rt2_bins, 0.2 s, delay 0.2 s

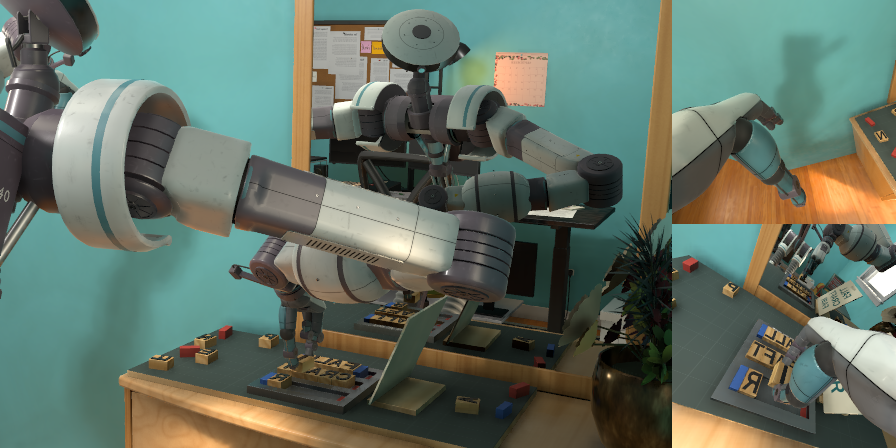R 575 -292 94, 1 -1 -100, 96 -29 1, 23, tips 21 27 153, 22 87 155, 9 55 79. L 702 304 485, 0 0 -100, -100 0 0, 119, tips 22 14 152, 30 -130 154, 6 -130 154. Camera -969 -748 649, 95 24 -17, 25 -97 3

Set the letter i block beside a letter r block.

0 127 129 127 128 127 130 237 128 128 128 128 128 128 128 128 128 128 128 128 128 128 128 0 128 128 128 128 128 128 128 128 128
